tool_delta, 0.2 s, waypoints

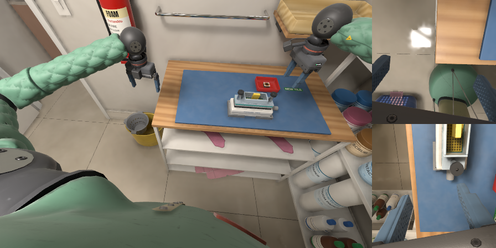R 423 417 505, 0 100 0, -12 0 99, 60. L -186 497 554, 0 100 0, 96 0 -29, 110. Base. Camera 695, 0 82 57, 100 0 0

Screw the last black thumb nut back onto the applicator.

done
